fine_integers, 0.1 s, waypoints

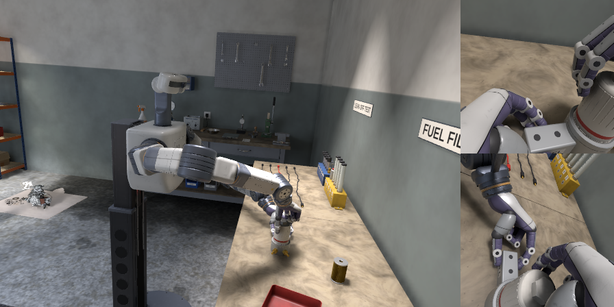R 597 -160 985, -1 0 -100, 49 87 -1, 63, tips 16 7 124, 24 86 126, 7 86 125, -10 40 66, -21 39 59. L 596 -81 902, 0 -76 -64, -100 -1 0, 28, tips 15 -26 124, 25 -68 125, 7 -69 125, -10 -43 56, -22 -42 51. Base. Camera 515 -1205 1531, -13 96 -26, 99 15 7
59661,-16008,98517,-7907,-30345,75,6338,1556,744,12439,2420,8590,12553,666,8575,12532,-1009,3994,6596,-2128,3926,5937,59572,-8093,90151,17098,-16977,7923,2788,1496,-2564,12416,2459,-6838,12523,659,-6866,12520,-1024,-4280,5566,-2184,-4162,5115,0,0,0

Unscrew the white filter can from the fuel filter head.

59632,-15974,98476,-13861,-28165,55,6361,1535,679,12439,2417,8581,12552,664,8504,12537,-1042,4037,6557,-2178,4004,5884,59608,-8075,90066,17087,-16994,7920,1356,1696,-5864,11116,2159,-5138,12023,559,-5366,11920,-1058,-4232,5583,-2115,-4073,5203,-8,-1,0
